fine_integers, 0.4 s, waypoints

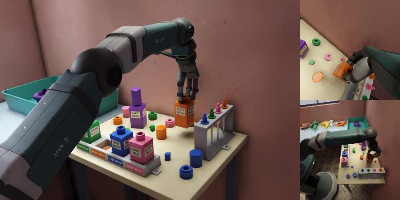R 751 86 932, -29 3 -96, 96 1 -29, 33, tips 15 22 124, 24 70 125, 6 70 125. Base. Camera 7 -395 1269, 71 61 -35, 63 -78 -7
75141,8587,93179,-20424,-20521,2680,3317,1527,2173,12425,2379,6964,12515,595,7016,12527,0,0,0

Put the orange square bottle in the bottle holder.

69180,12254,98524,-20347,-20192,2559,1831,1718,4057,12004,2278,6036,12313,544,5977,12211,11,0,-2
